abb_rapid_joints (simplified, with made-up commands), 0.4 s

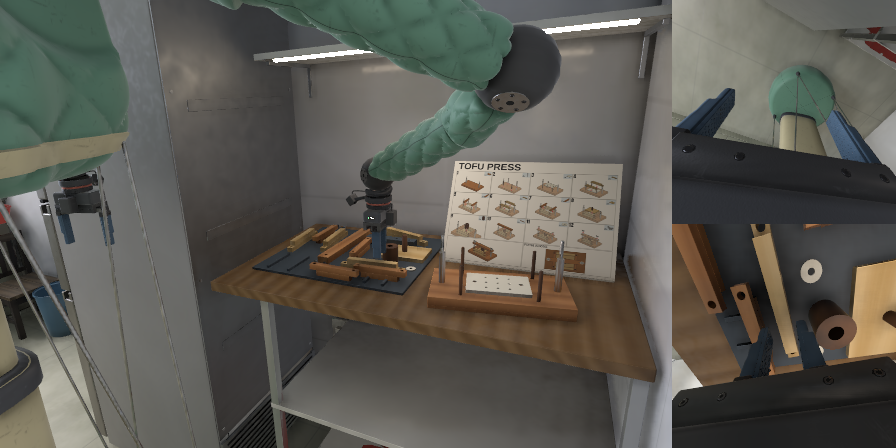R joints 40 63 -73 101 62 -67 -40, 631 -442 868, 0 0 -100, 99 -16 0, 30. L joints 24 61 -70 139 41 -86 74, 366 228 965, 0 0 -100, 0 -100 0, 110. Torso joints 946. Base. Camera -425 -631 1265, 92 27 -28, 26 -96 -5
T_ROB_R: MoveAbsJ [40.4,63.0,-73.3,100.7,62.4,-66.8,-40.4], v10, fine, tool0;
T_ROB_R: g_MoveTo 29.6;
T_ROB_L: MoveAbsJ [24.3,61.3,-70.2,139.4,41.0,-86.1,74.2], v10, fine, tool0;
T_ROB_L: g_MoveTo 110.0;
Set_torso [946.3];
Set_base [0.0,0.0,0.0];

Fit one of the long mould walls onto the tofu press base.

T_ROB_R: MoveAbsJ [38.9,61.1,-73.8,97.6,61.1,-64.6,-41.0], v100, fine, tool0;
